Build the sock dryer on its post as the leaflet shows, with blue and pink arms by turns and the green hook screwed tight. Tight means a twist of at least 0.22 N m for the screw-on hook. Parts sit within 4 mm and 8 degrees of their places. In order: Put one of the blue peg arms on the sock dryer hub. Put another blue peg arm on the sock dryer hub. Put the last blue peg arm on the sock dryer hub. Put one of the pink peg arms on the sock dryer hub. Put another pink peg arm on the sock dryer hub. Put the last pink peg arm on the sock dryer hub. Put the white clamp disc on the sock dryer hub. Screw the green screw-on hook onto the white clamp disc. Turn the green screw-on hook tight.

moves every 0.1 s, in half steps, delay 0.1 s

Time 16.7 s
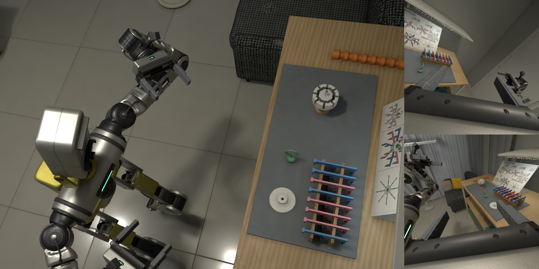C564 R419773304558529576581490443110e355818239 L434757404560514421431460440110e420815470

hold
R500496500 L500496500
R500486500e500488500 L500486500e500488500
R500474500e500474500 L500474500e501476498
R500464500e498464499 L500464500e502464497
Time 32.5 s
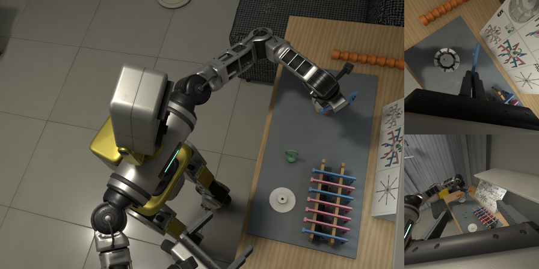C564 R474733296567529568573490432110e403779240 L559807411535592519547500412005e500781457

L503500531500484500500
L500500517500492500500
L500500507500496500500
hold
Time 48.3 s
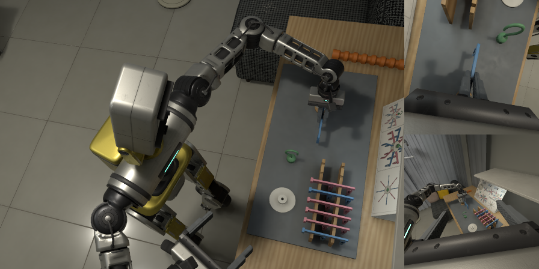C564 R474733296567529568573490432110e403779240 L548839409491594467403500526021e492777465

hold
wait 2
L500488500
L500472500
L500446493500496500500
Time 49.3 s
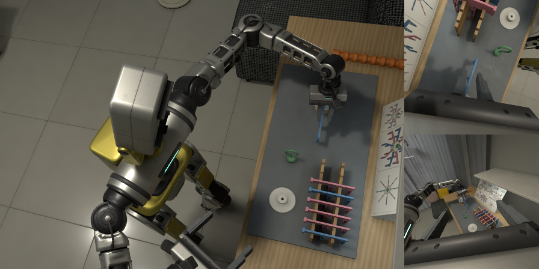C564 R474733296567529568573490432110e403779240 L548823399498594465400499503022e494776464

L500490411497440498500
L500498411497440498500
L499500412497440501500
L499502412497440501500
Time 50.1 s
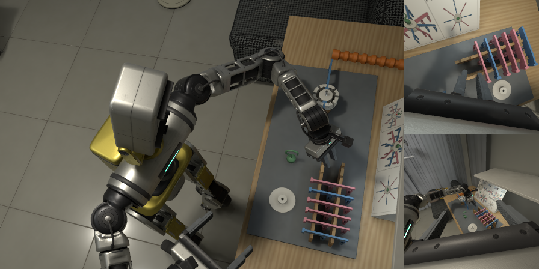C564 R474733296567529568573490432110e403779240 L548822362528592474432500426022e506792443

L497516418498442499500
L497524430499450497500
L498532446499462497500
L499530470498478499500
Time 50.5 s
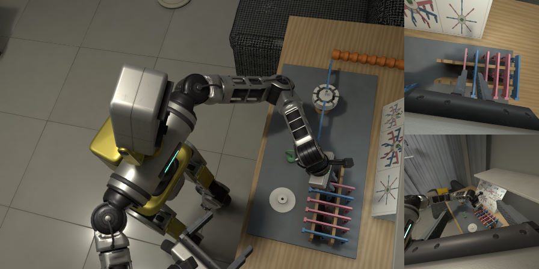C564 R474733296567529568573490432110e403779240 L548827345538592487467500406022e512799421

L500524490498492499500
L498516499
L500508500500500500500
hold
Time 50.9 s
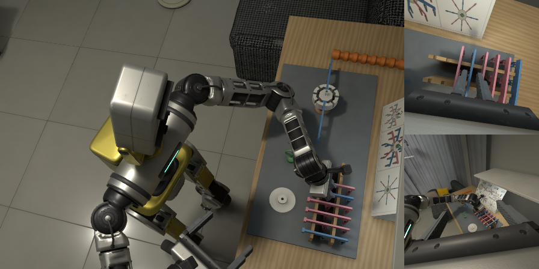C564 R474733296567529568573490432110e403779240 L548831343539591489474500404022e511801416

hold
hold
L500512500
L500524500
L500534500
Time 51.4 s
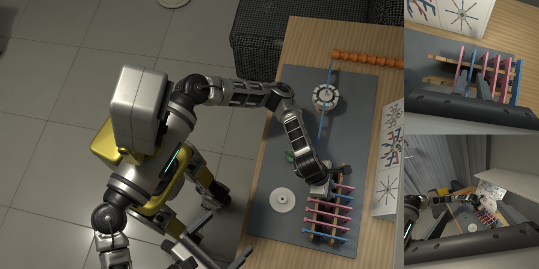C564 R474733296567529568573490432110e403779240 L548832343539591489474500404022e511802416

L500538500
L500532500
L500520500
L500508500
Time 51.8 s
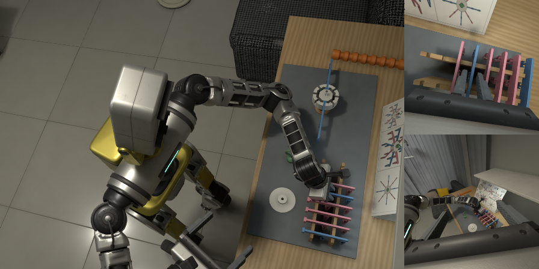C564 R474733296567529568573490432110e403779240 L548840343539591489474500403022e509804417

hold
hold
L500500500500500500478
hold
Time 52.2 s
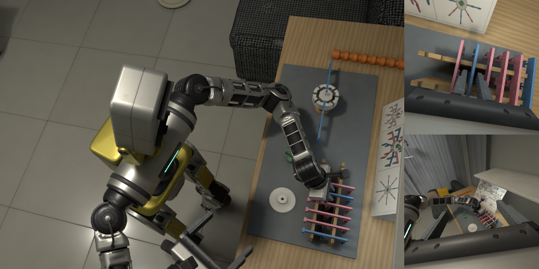C564 R474733296567529568573490432110e403779240 L548841343539591489474500403022e509805417

hold
hold
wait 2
L500486500
L500470500
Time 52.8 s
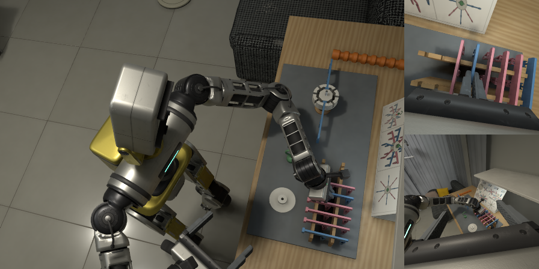C564 R474733296567529568573490432110e403779240 L548841343539591489474500403005e509805417

L500442500
L500418500
L501402503e527450492
L502398508e530434499
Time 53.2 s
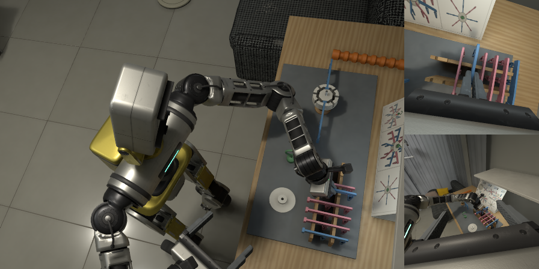C564 R474733296567529568573490432110e403779240 L548826343539591489474500404005e511800416

L514412536e523430530
L524434567e508446559
L531460589e493468578
L536480600
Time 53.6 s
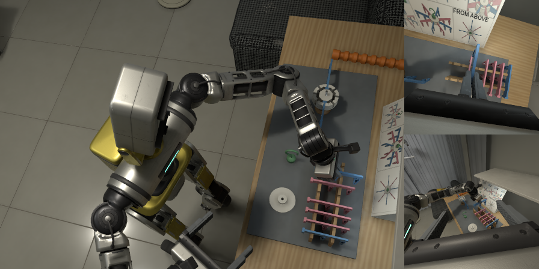C564 R474733296567529568573490432110e403779240 L551809353539591489474500404005e516787422

L537494602
L537498602
L539500603
L539500603
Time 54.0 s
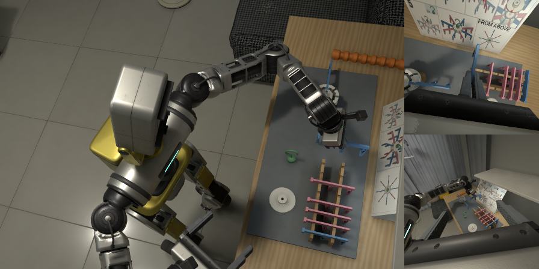C564 R474733296567529568573490432110e403779240 L559807376539591489474500404005e510783441

L537500602
L538500601
L540502602
L537502602
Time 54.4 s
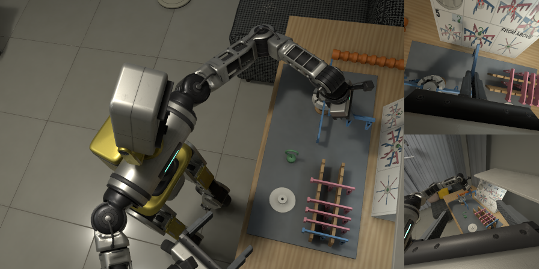C564 R474733296567529568573490432110e403779240 L568807399539591489474500404005e502777456

L535510601
L536522597
L529548578
L520572557
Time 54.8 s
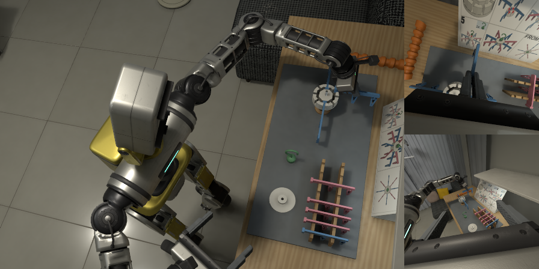C564 R474733296567529568573490432110e403779240 L575811421539591489474500404005e494772464

L510582531
L503574509
L500554500
L498532499
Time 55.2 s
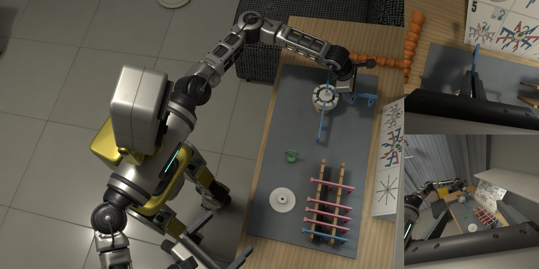C564 R474733296567529568573490432110e403779240 L577828426539591489474500404005e492772466

L498516499
L501506498
L500502500
hold
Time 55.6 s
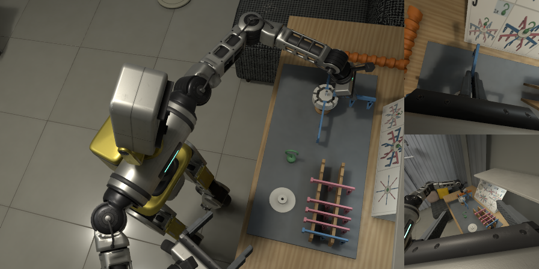C564 R474733296567529568573490432110e403779240 L577831426539591489474500403005e492773466

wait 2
L500500500
L501504498
L501506498
L500506500
L500506500
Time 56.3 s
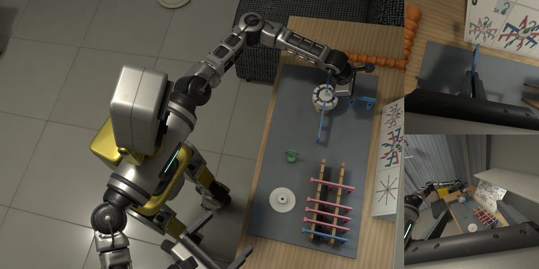C564 R474733296567529568573490432110e403779240 L577832426539591489474500403005e492773466

L500506500
L500508500
L500508500
L500510500
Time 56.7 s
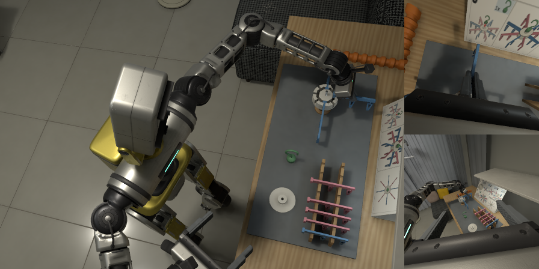C564 R474733296567529568573490432110e403779240 L577833426539591489474500403005e492774466

L500510500
L500512500
L500512500
L500510500
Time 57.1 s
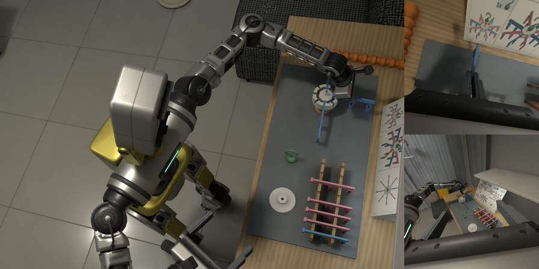C564 R474733296567529568573490432110e403779240 L577835426539591489474500403005e493774465

L500510500
L500510500
L500508500
L500506500
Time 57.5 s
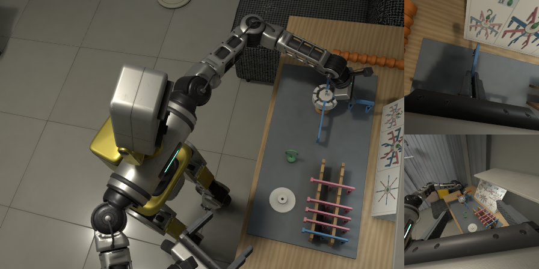C564 R474733296567529568573490432110e403779240 L577838426539591489474500403005e493775465

L500502500
hold
hold
L500500500500500500517
hold
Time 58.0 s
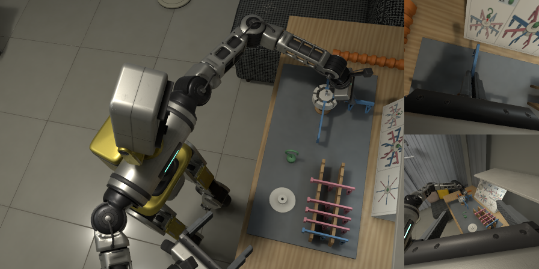C564 R474733296567529568573490432110e403779240 L577838426539591489474500403005e493775465

hold
hold
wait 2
L500488500
L500472500
